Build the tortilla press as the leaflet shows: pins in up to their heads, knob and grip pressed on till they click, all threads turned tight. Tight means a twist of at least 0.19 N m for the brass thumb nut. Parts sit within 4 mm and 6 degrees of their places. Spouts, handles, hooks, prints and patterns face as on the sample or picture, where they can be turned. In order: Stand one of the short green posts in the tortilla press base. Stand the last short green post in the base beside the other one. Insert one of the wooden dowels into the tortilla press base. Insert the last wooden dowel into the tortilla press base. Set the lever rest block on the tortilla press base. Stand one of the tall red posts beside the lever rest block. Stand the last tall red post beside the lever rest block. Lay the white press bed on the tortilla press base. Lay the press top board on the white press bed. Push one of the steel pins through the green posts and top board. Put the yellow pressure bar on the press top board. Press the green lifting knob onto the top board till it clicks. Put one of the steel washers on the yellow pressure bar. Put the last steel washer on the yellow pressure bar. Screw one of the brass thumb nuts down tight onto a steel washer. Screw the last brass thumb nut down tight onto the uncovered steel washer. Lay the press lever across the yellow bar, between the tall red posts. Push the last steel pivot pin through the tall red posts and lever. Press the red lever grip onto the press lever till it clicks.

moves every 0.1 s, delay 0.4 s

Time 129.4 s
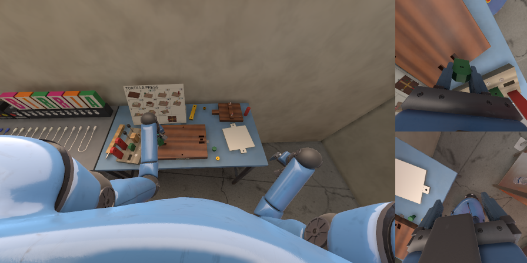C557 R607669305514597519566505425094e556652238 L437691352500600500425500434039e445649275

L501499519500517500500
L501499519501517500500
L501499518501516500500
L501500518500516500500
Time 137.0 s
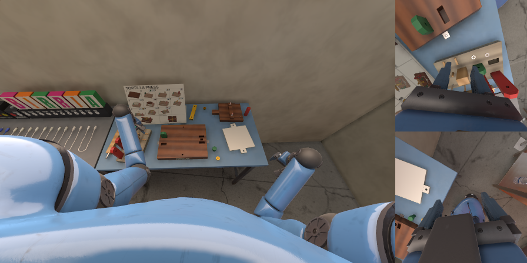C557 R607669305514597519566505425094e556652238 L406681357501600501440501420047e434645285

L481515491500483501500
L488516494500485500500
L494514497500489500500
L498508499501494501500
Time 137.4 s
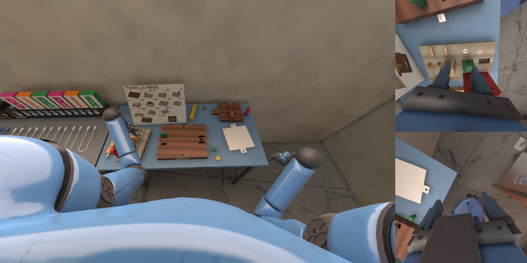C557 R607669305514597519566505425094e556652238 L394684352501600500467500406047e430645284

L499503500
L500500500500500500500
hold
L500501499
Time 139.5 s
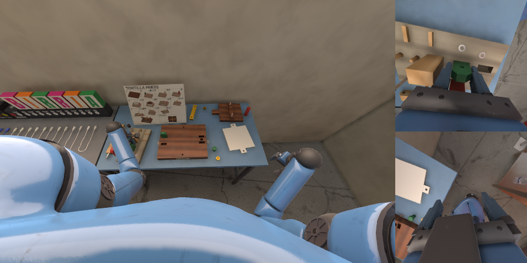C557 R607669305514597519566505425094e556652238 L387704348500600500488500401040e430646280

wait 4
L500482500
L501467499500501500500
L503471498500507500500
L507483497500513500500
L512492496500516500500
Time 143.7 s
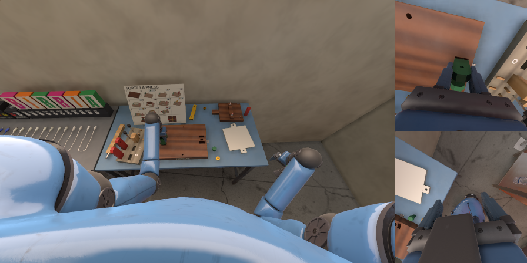C557 R607669305514597519566505425094e556652238 L439695356500600500400500497039e446649277

L500504500
L500505500
L500505500
L500506500
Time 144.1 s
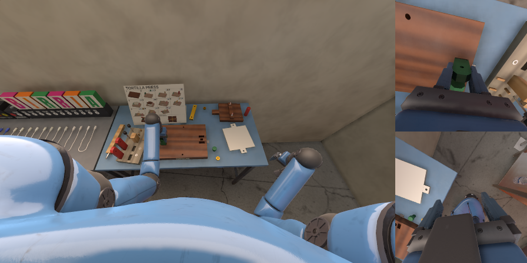C557 R607669305514597519566505425094e556652238 L439696356500600500400500497039e446649277

L500509500
L500511500
L500513500
L500514499
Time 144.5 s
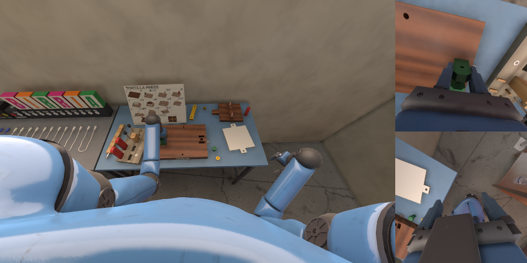C557 R607669305514597519566505425094e556652239 L439697356499600500400499497039e445649277

L500514499
L500514499
L500514499
L500514499
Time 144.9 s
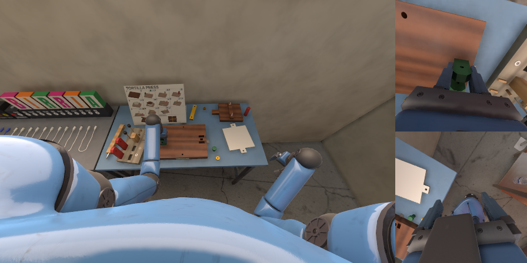C557 R607669305514597520566505425094e556652239 L439699357499600500400499497039e445649278

L500514499
L500514499
L500514499
L500514499
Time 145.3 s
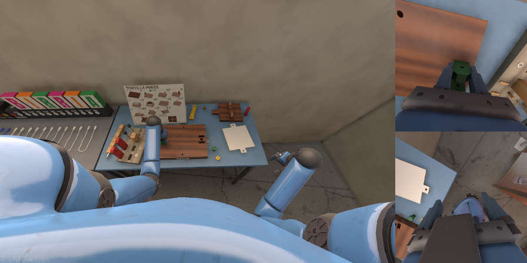C557 R607669305514597520566505425094e556652239 L439701357499600501400499497039e445649277

L500517499
L500519499
L499502503
hold
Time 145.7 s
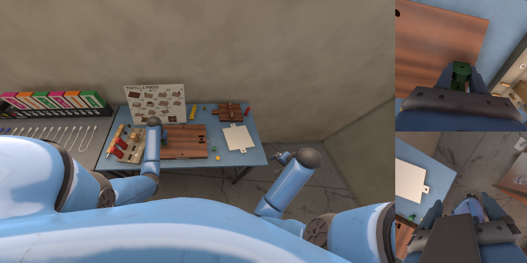C557 R607669305514597520566505425094e556652239 L439703357499600501400499497039e445649278

L500502502500500500500
L500502502
hold
hold
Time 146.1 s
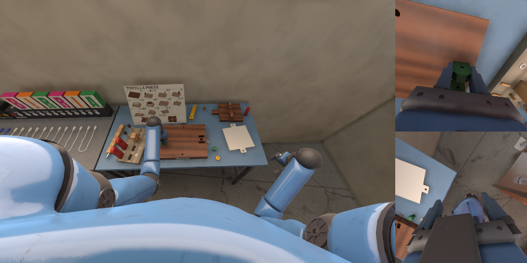C557 R607669305514597519566505425094e556652239 L439703357500600500400500497039e445649278

L500501501503500500500
L500501500504500500511
L500501500
hold
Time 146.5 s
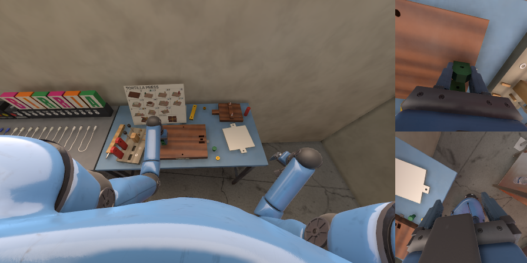C557 R607669305514597520566505425094e556652239 L439703357500600500400500497039e445649278

hold
hold
hold
L500498500
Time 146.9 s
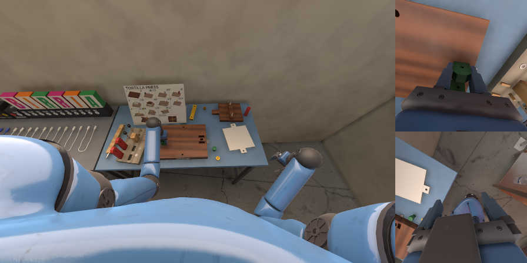C557 R607669305514597519566505425094e556652239 L439703356500600502400500497039e446649275

L500489499
L500479499
L500473499
L498471500500499500472
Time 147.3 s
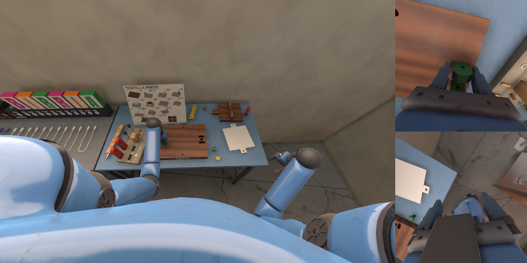C557 R607669304514597519566505425094e556652238 L439703356500600503400500497050e446649274

L488470506500497500500
L477472514499494500500
L466482521499492500500
L458493526499491500500
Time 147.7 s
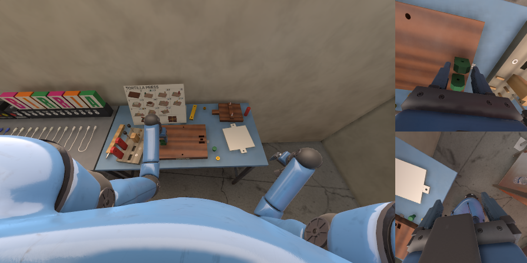C557 R607669305514597519566505425094e556652239 L439694356500600503400500497050e446649275

L456500528499491500500
L456504528500492500500
L457507527500492500500
L457510527500492500500
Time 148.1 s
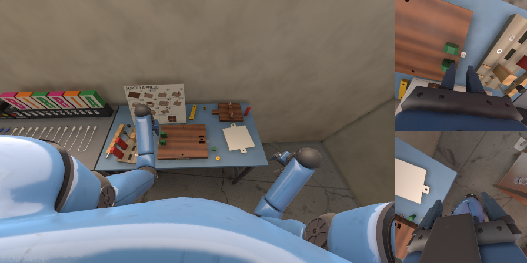C557 R607669305514597519566505425094e556652238 L427684363500600503401500487022e442647284

L458515526500492501500
L462521525500492501500
L473525518500493500500
L484525510500494500500
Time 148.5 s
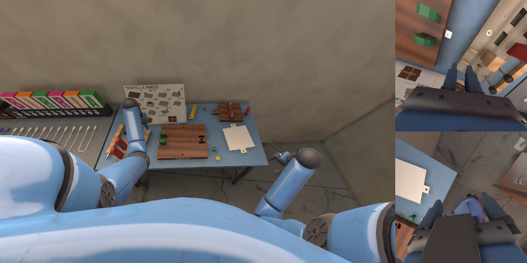C557 R607669305514597519566505425094e556652238 L407686375500600501403501474022e433639297

L494516504
L499505501
hold
hold
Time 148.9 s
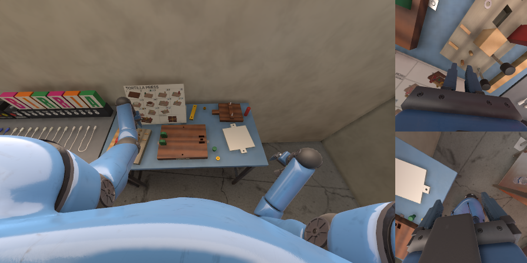C557 R607669304514597519566505425094e556652238 L393696384500600500407500463022e424628310

L501511499500499500500
L501521499
L500520499
L500513500
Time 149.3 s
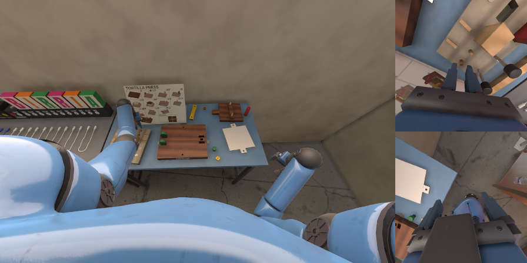C557 R607669305514597519566505425094e556652238 L392698385500600500408500462022e422625312

L500505500
hold
hold
L500500499500500500478
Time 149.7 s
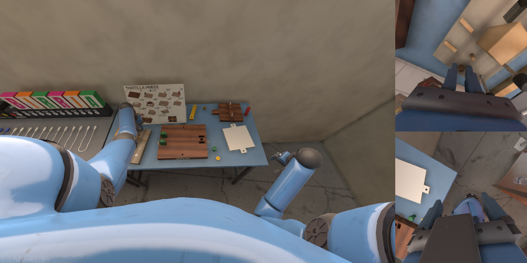C557 R607669304514597519566505425094e556652238 L392706384500600500408500461022e422624313

hold
L500500500
hold
hold
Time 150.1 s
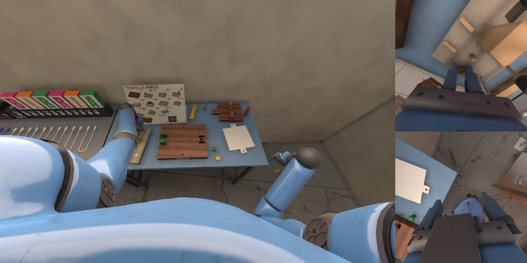C557 R607669305514597519566505425094e556652238 L392706385500600500408500461022e422623314

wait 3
L500485500
L502471500
L514467501500499500500
L528469502500498500500
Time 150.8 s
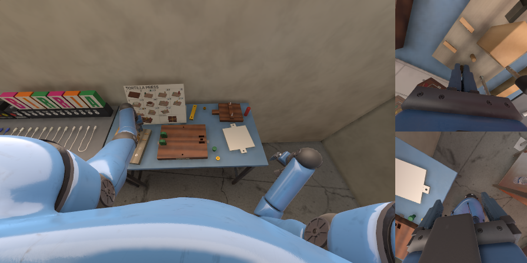C557 R607669305514597519566505425094e556652238 L392706384500600500408500461009e422623314

L540477504500497500500
L548485506499497500500
L552491506499498500500
L552494506500498500500
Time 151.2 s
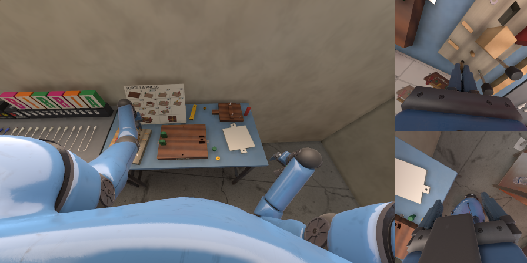C557 R607669305514597519566505425094e556652238 L395696385500600501408500460009e424627311

L551497505500497499500
L550498505500497499500
L551499505500498500500
L551500506500498500500
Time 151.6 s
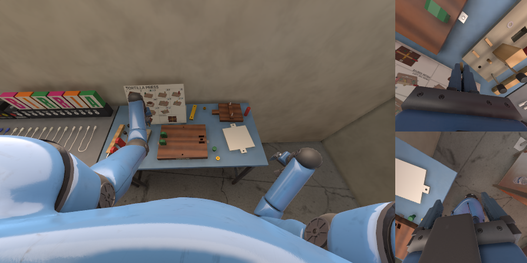C557 R607669305514597519566505425094e556652238 L414689387499600500410499457009e434631309

L551502506500497499500
L551504506500497499500
L551509506500498500500
L547513505500498500500
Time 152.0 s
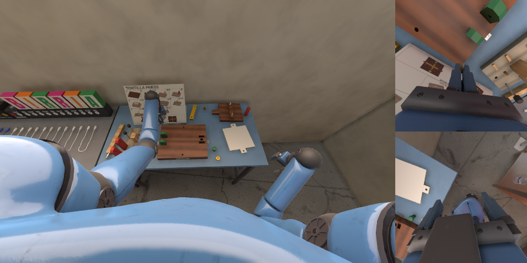C557 R607669305514597519566505425094e556652238 L437688389499600500412499453009e444632310

L535518504501498499500
L522521502501498499500
L510513501
hold
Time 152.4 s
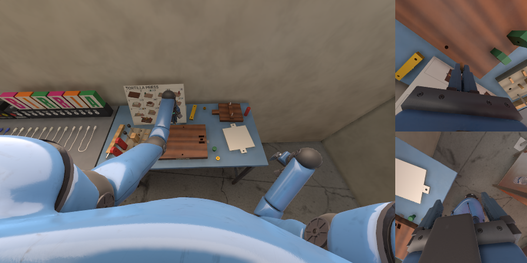C557 R607669305514597519566505425094e556652238 L460690392499600500414499450009e453629313

hold
hold
hold
hold
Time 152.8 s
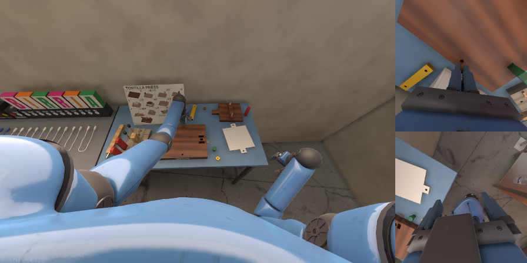C557 R607669305514597519566505425094e556652238 L471698393500600500415500447009e458626315

L500501499
L500503498
L500505498
L500505498
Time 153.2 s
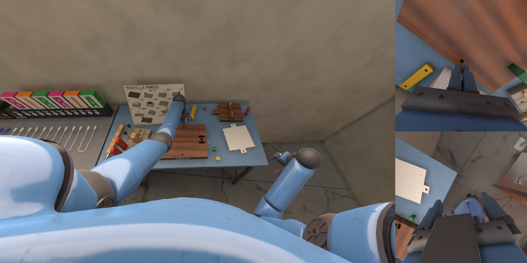C557 R607669305514597519566505425094e556652238 L471698393500600500415500447009e458626315

L501505499
L501505500
L500506500
L500508500
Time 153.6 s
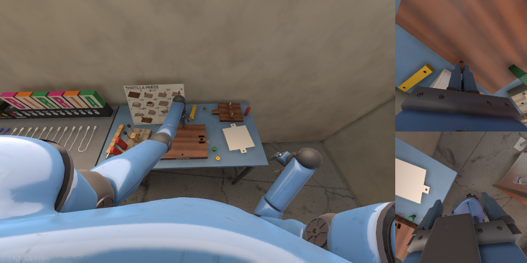C557 R607669305514597519566505425094e556652238 L471699393500600500415500447009e458627315

L500509500
L500510500
L499511499
hold
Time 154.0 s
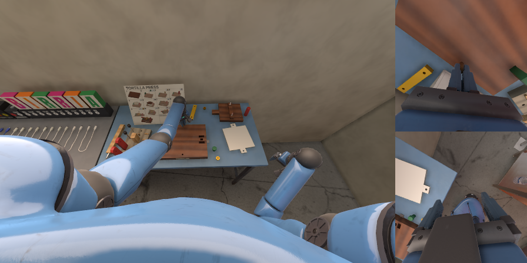C557 R607669305514597519566505425094e556652239 L471701393500600501415500447009e458626316

L500501501
L500501500
hold
hold
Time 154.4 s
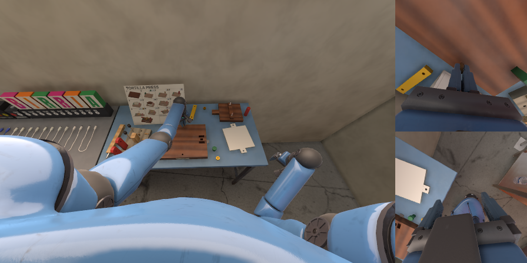C557 R607669305514597520566505425094e556652239 L471702394500600501415500447009e458626317

hold
hold
L500501500500500500510
L500501499500500500506
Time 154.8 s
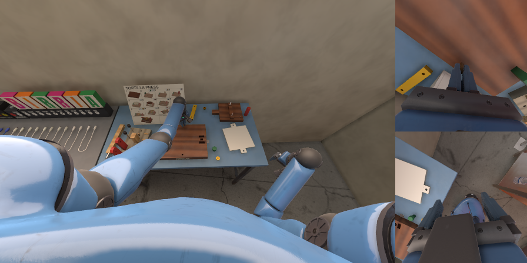C557 R607669305514597519566505425094e556652238 L471702393500600500415500447009e458626316

hold
hold
L500500500
L500493500
L499485500
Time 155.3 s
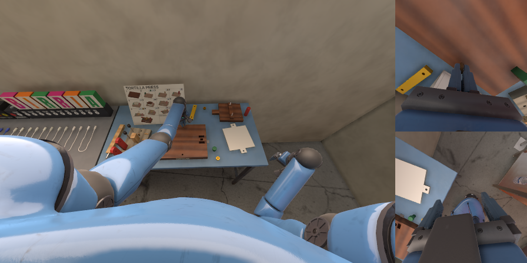C557 R607669305514597519566505425094e556652238 L471702393500600501415500447009e458626315

L499487500
L500494500
hold
L500500500500500500485
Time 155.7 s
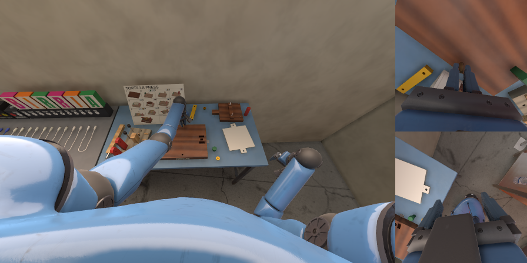C557 R607669305514597519566505425094e556652238 L471700393500600501415500447015e458626315

hold
hold
hold
hold
hold
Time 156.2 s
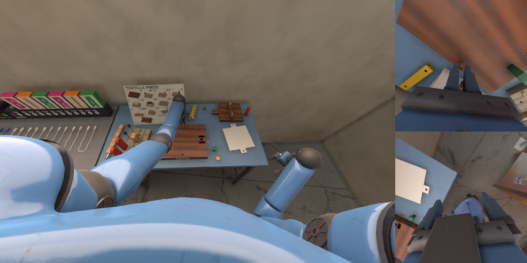C557 R607669305514597519566505425094e556652238 L471698393500600500415500447015e458627314

L500500500
L500502500
L500505500
L500506500
L500507499
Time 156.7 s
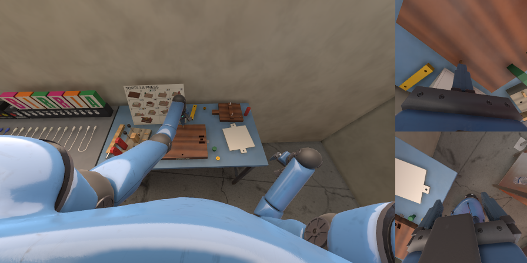C557 R607669305514597519566505425094e556652238 L471698393500600500415500447000e458627314

L500510499
L500512499
L499514499
L499515498
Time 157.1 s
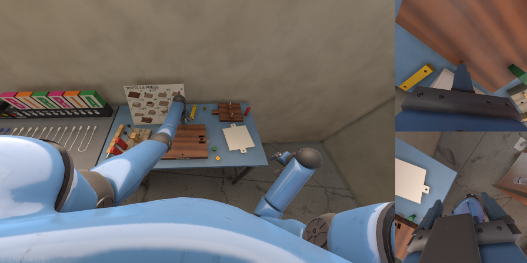C557 R607669305514597519566505425094e556652239 L471698393500600501415500447000e458627315

L499515498
L499518498
L499517499
L499518499
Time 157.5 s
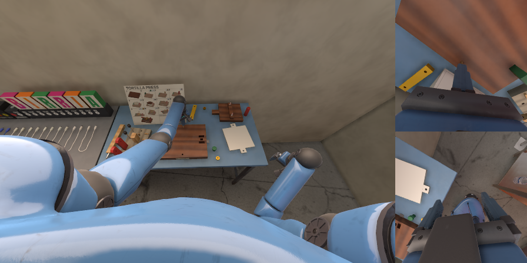C557 R607669305514597520566505425094e556652239 L471699394500600501415500447000e458626317

L499519500
L499518500
L499518500
L499521501
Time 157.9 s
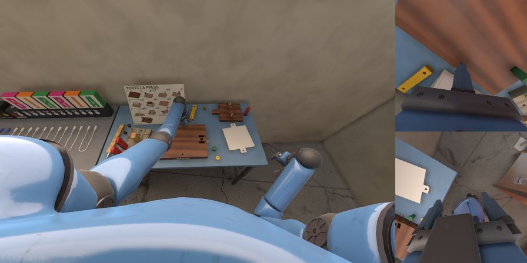C557 R607669305514597520566505425094e556652240 L471701394500600501415501447000e458626318

hold
L500504504
hold
L500504504
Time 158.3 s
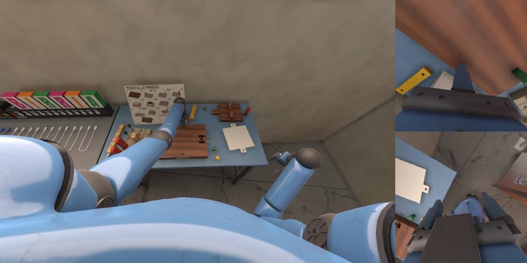C557 R607669306514597520566506425094e556652241 L471703395500600501415501447000e458625319

hold
hold
hold
L500499501
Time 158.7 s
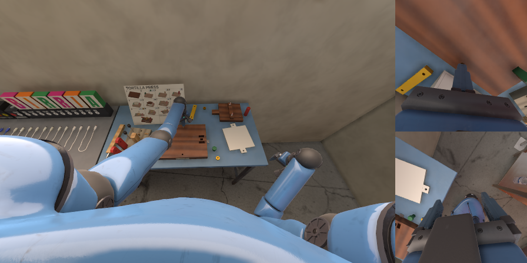C557 R607669305514597519566505425094e556652238 L472702394500600500415500447000e459624317

L497493501500500500522
L486481498500501500500
L472472492500502500500
L459476489501503500500
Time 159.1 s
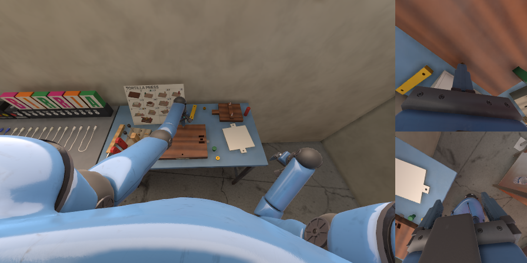C557 R607669305514597520566505425094e556652239 L472702394500600500415500447000e458624318

L451484488500503500500
L448491488500502500500
L448495489500502500500
L448497488499503500500
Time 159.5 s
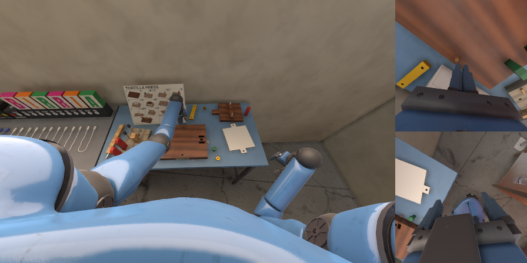C558 R607669304514597519566505425094e556652238 L465695392500600500414500448013e455629313

L448497488499503500500
L448499487500502501500
L448500487500502501500
L448502487500503500500
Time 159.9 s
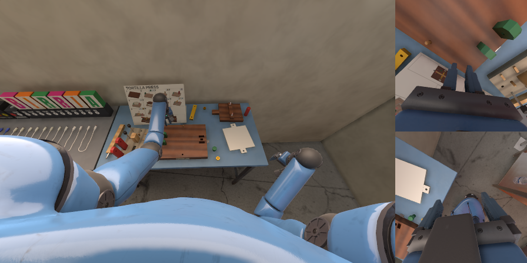C557 R607669305514597519566505425094e556652239 L443690387500600501412501452022e446634307

L448504488500503500500
L449508489500502501500
L451512490500502501500
L463518491500502500500
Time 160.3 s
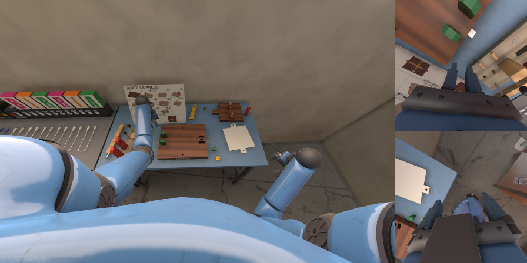C557 R607669305514597519566505425094e556652238 L420689382500600501411500455022e436636303

L477521495500502500500
L489514497
hold
L501500500500500501500
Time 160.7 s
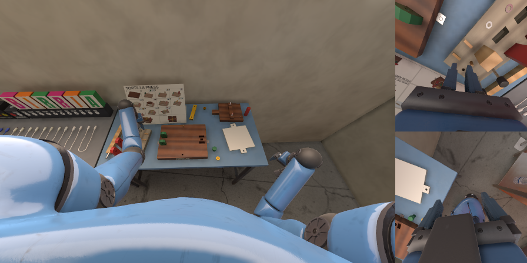C557 R607669305514597519566505425094e556652238 L397693377500600501409501459022e427635302

hold
L500501500
L501510500
L502518501
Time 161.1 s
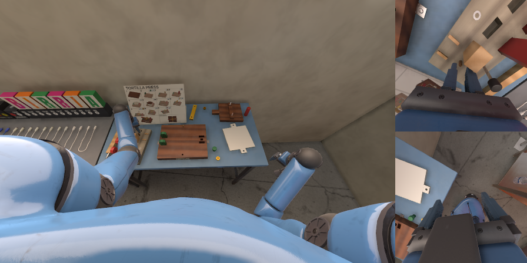C557 R607669305514597519566505425094e556652238 L390699375501600500408501461022e424634302

L501517501
L500511500
L500505499
hold
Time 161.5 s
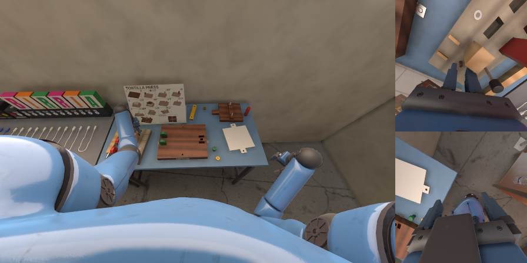C557 R607669305514597519566505425094e556652238 L391701375500600500408500461022e424633303

L500500499500501500500
L500500500500501500478
hold
hold
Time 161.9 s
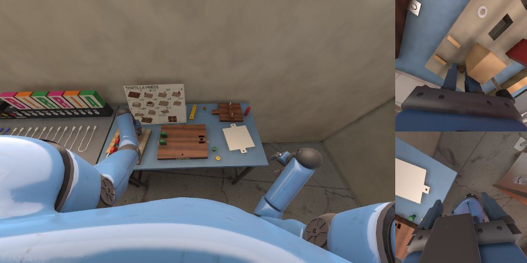C557 R607669304514597519566505425094e556652238 L391706375500600500408500461022e424633303

hold
hold
hold
hold
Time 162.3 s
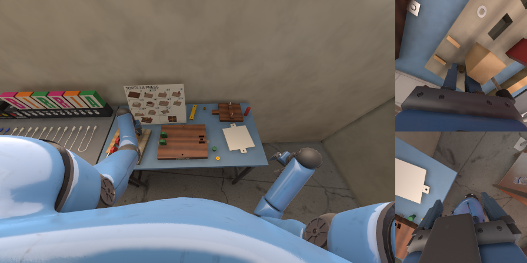C557 R607669305514597519566505425094e556652238 L391707375500600500408500462022e424633304

hold
L501485499
L503470500
L514464501500503500500
L527464500500507500500
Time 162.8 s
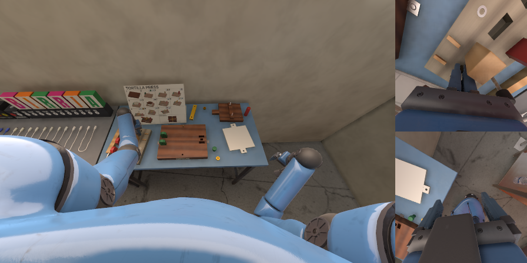C557 R607669305514597519566505425094e556652238 L391707375500600500408500462009e424633304

L539470496500509500500
L546476492499509500500
L549483485499508500500
L549487480500507499500
